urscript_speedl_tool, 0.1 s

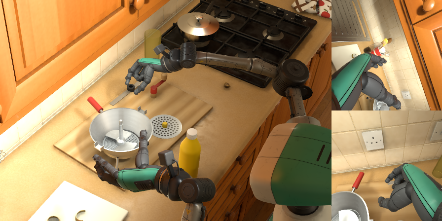R -54 1154 1383, -53 77 -36, -54 1 84, 25, tips 15 19 124, 15 75 125, 6 44 74, -10 40 66, -21 39 59. L -59 892 854, -34 5 94, 85 -41 33, 96, tips 15 12 123, 21 -106 124, 4 -106 125, -13 -107 122, -28 -104 102. Base. Camera 1307, 3 67 74, 100 -5 0

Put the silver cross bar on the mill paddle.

speedl(in_tool([-0.171, 0.166, -0.019, -0.01, -0.23, 0.02]), a=5) # right
rq_move(188) # right
set_thumb([0.000, 0.000, 0.000]) # right
set_index([0.000, 0.000, 0.000]) # right
set_middle([0.000, 0.000, 0.000]) # right
set_ring([0.000, 0.000, 0.000]) # right
set_little([0.000, 0.000, 0.000]) # right
speedl(in_tool([0.000, 0.000, 0.000, 0.00, 0.00, 0.00]), a=5) # left
rq_move(0) # left
set_thumb([0.000, 0.000, 0.000]) # left
set_index([0.000, 0.000, 0.000]) # left
set_middle([0.000, 0.000, 0.000]) # left
set_ring([0.000, 0.000, 0.000]) # left
set_little([0.000, 0.000, 0.000]) # left
set_base([0.000, 0.000, 0.00])
